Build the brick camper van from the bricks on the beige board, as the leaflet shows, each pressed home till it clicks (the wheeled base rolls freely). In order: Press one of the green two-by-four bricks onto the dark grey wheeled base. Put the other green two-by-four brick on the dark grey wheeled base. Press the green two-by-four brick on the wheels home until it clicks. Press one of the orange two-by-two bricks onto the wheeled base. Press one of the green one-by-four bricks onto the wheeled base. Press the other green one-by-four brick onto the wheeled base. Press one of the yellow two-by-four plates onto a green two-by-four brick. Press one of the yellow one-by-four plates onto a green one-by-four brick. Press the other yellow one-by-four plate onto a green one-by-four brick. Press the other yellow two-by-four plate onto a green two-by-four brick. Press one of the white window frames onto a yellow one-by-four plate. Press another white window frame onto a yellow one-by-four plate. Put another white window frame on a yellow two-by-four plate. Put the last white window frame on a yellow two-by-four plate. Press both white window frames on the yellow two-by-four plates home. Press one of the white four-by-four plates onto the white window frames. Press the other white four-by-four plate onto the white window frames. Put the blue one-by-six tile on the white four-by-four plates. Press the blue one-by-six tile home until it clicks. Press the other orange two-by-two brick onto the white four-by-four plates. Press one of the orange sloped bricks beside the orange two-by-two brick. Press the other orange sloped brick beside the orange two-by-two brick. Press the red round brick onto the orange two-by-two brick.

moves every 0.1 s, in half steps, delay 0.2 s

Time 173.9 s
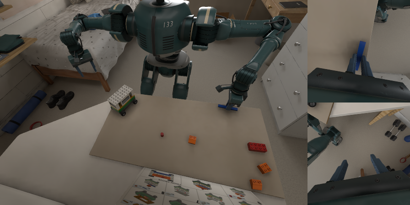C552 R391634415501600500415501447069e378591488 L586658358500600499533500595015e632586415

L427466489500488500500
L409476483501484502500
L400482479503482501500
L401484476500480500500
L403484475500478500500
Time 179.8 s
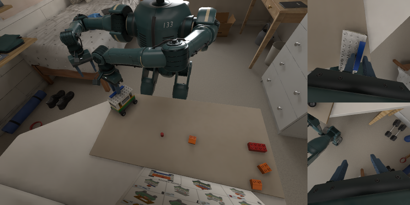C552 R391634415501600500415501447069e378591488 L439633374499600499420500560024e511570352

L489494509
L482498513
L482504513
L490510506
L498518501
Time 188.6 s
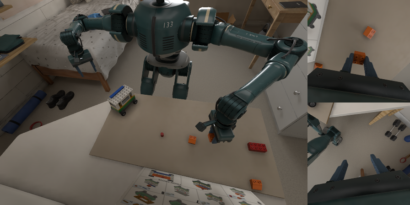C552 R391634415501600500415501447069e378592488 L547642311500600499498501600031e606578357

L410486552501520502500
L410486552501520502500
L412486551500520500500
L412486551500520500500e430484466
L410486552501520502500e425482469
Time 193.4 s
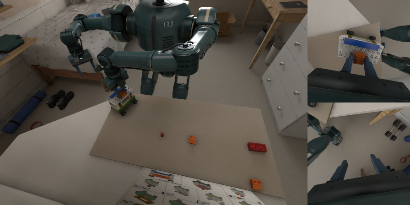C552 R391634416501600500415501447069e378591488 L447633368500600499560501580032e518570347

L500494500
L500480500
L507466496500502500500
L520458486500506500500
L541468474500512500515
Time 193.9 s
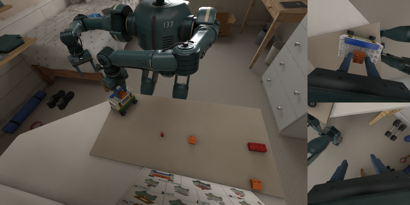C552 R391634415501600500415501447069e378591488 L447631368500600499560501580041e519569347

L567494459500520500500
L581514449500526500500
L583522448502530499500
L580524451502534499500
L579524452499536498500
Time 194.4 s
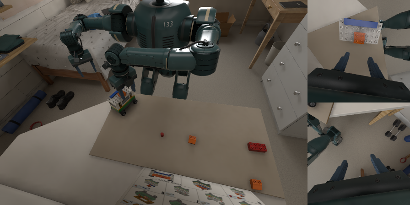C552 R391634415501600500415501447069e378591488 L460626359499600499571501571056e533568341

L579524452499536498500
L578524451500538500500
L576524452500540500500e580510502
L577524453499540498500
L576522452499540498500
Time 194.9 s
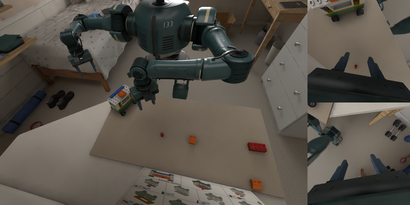C552 R391634415501600500415501447069e378591488 L482633346499600499591501542056e557573337

L576524452502538499500
L576524452502538499500
L576524452499538498500
L579524452499536498500
L579524450500534500500
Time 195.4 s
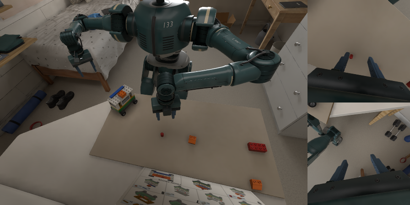C552 R391634415501600500415501447069e378591488 L504639332500600500600500506056e578577341

L578524451500530500500
L570526457500524500500e541504523
L556524465499518498500
L542520473497512499500
L527518482500506500500
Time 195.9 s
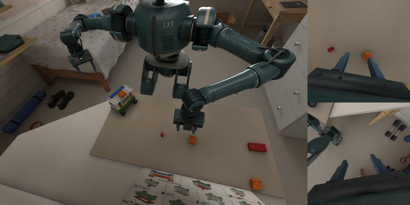C552 R392634415501600500415501447069e378591488 L525646319500600500597500477056e594580348

L513516490500504500500
L505510497
L502504499
hold
hold
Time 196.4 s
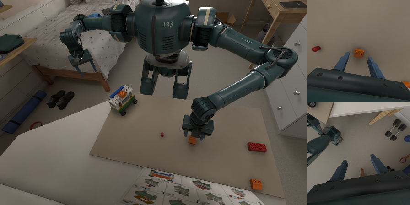C552 R391634415501600500415501447069e378591488 L532651315500600499595500470056e597582350

L500512500
L500524500
L500530500
L498528501500500500488
L498520501
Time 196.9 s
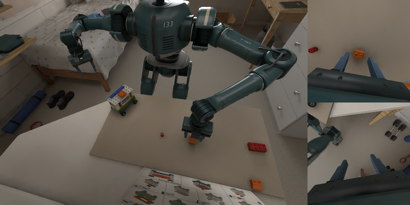C552 R391634415501600500415501447069e378591488 L532654315500600499595499470056e597583349

L500512500
hold
hold
L500500500500500500460
L500500500500500500460
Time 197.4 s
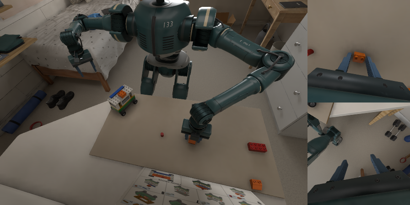C552 R391634415501600500415501447069e378591488 L532658315500600499595499470044e596585349

L500500500500500500465
hold
hold
hold
L498486501
L495472503
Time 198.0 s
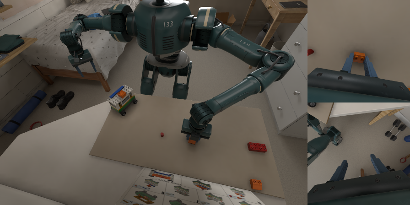C552 R391634415501600500415501447069e378591488 L532658315500600499595499470031e596585349

L480458509
L464452518500502500500
L442450531500504500500
L422454540500506500500
L411462546502510499500e436476470
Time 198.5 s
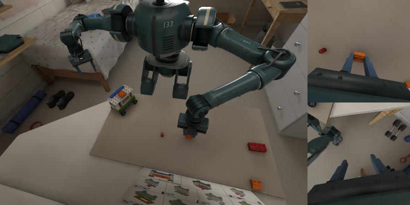C552 R391634415501600500415501447069e378591488 L526649318500600499595499469031e595582348

Re500500500 L408468548500512500500
L408472548500510500500
L408472548501510502500
L408476548501512502500
L406474549500514500500
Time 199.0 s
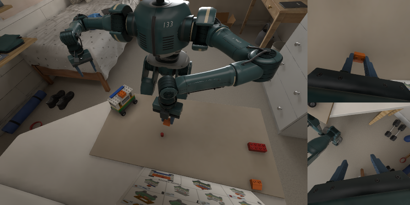C552 R391634416501600500415501447069e378591488 L501639331501600499592499461031e577575341

L408474548500514500500
L408472548500512500500
L408474548501512502500
L408474548501512502500
L408474548500510500500
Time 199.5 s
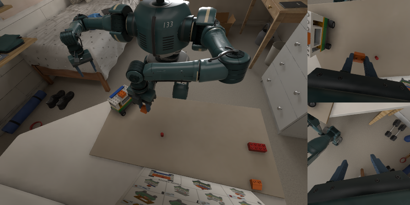C552 R391634415501600500415501447069e378591488 L475632345501600499586499450031e552572337

L408474548498510501500
L417476543498510501500
L427482537501508502500
L442492531
L457498522
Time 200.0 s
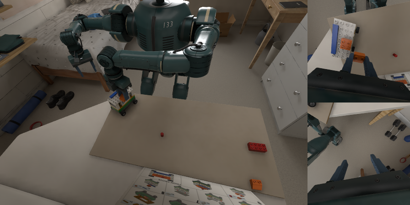C552 R391634416501600500415501447069e378591488 L451625358501600499581499441031e526570343

L475504512498502501500
L488508507
hold
hold
hold
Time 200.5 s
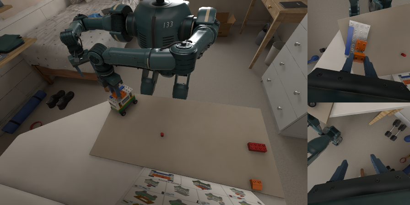C552 R391634415501600500415501447069e378591488 L442625362500600499580499440031e516570348

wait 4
L499510498
L499518498
L499520498
L500518500
L501516502
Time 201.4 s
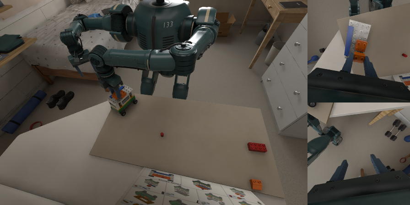C552 R391634415501600500415501447069e378591488 L442627362500600499580499440031e516571348

L502514503
L501512502
L500510500
L500512500
L500514500
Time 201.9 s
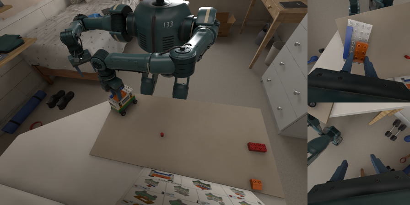C552 R391634415501600500415501447069e378591488 L443631362500600499580499440031e516573347

L500518500
L500518500
L500516500
hold
L501510502
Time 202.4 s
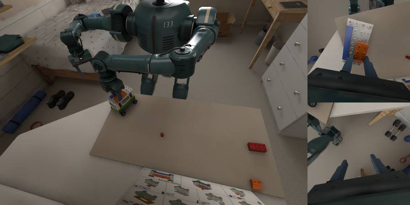C552 R392634416501600500415501447069e378591488 L443633362500600498580499440031e516574347

L501504502
L500502500
hold
hold
hold
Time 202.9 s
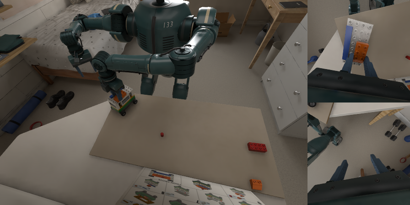C552 R391634416501600500415501447069e378591488 L443633362500600498580499440031e516574347

L500502500502500499510
hold
hold
hold
L500494500
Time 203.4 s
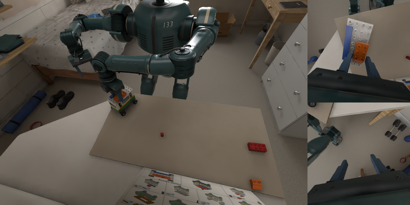C552 R391634415501600500415501447069e378591488 L443633362500600499580499440041e516574347

L500482500
L507466496500498500500
L516456488500494500500
L535462477500484500515
L559482462500472500500
L572500452500464500500
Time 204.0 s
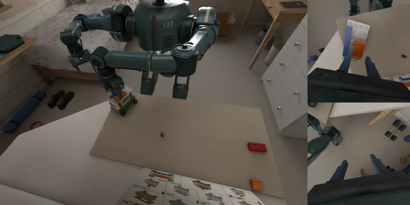C552 R391634416501600500415501447069e378591488 L444626361500600499581499442041e518571347

L573510451500460500500
L573514454500458500500e574496480
L571514455502456499500
L567512457502454499500
L566512458499452498500
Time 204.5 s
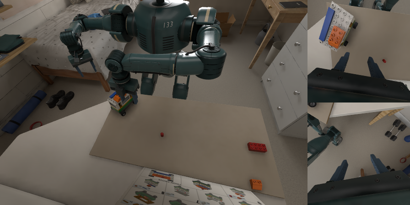C552 R391634416501600500415501447069e378592488 L462626349500600499596500472056e537569340

L566512458499450498500
L564510459502450499500
L562512460502450499500
L562512460500448500500
L562512460500448500500
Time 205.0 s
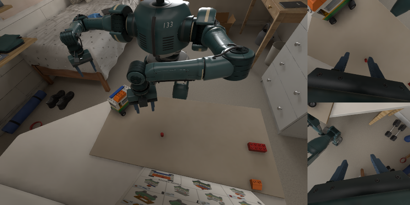C552 R391634415501600500415501447069e378592488 L481629337500600500598500518056e556570338

L560510461499448498500
L559510462499446498500
L558510460500446500500e548498512
L559512462500446500500
L559510462500446500500
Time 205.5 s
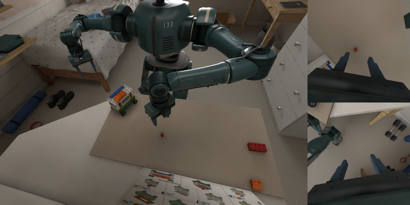C552 R391634415501600500415501447069e378592488 L498632326500600500577500564056e572572339

L559510462500446500500
L558510460500446500500
L558512460500446500500
L559512462500446500500
L559510462499446498500
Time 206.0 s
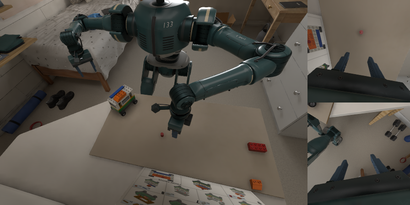C552 R391634415501600500415501447069e378591488 L514635315499600500535500594056e584573343

L559510462499448498500
L559512462500448500500
L560512461500446500500e520500511
L559510459500446500500
L559508459500448500500
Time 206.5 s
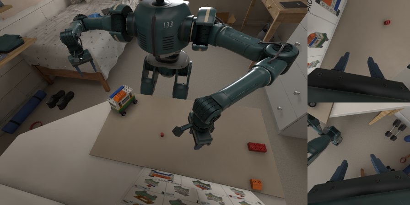C552 R391634416501600500415501447069e378591488 L531638304499600500484500599056e592576347

L562512460500450500500
L564512459499450498500
L563512457499450498500
L565512456499450498500
L566512455499452498500
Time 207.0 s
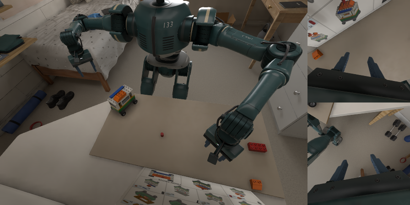C552 R391634415501600500415501447069e378592488 L548641293499600500438500579056e597577350

L566512455498454501500
L568512454498456501500
L571514455499458498500
L566514455499462498500
L561516458499468498500
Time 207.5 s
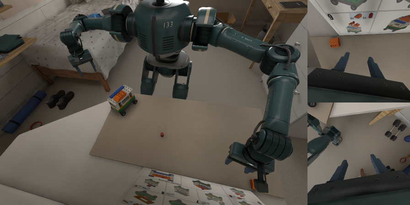C552 R391634416501600500415501447069e378592488 L566644281499600499410500543056e597580349

L552516466499476498500
L541516474500484500500
L527514482500490500500
L513514490499494498500
L504510495
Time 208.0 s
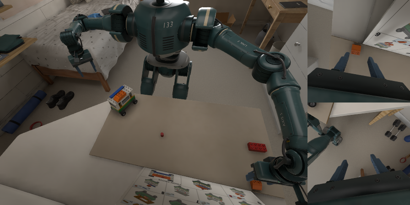C552 R391634415501600500415501447069e378592488 L582648270500600499401500517056e589584345

L502504499
hold
hold
hold
L500512500
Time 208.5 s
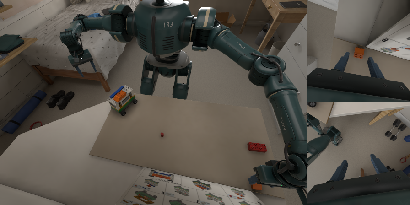C552 R391634415501600500415501447069e378592488 L584650269500600499401501514056e587585344

L500524500
L500530500
L500528500501500502488
L500522500
L500512500
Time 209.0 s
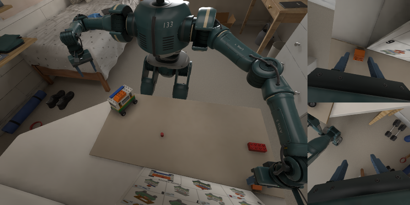C552 R391634415501600500415501447069e378592488 L584655269500600499401501514056e587587344

L500506500
hold
hold
L500498500500500500460
L500498500500500500460
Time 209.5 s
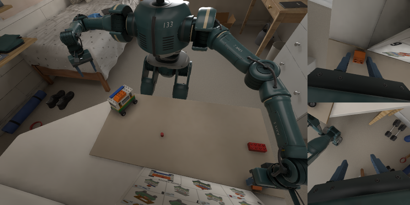C552 R391634415501600500415501447069e378592488 L584658269500600499401500514044e585589344

L500500500500500500465
hold
hold
hold
L497488502
L492474507500504500500
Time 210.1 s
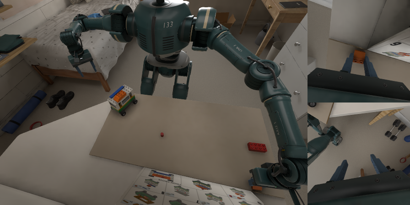C552 R391634415501600500415501447069e378592488 L584658269500600499401500514031e585589344

L482464517499510498500
L464462530500516500500e541464520
L446466543500526500500
L433474552501536502500
L431482556503542501500
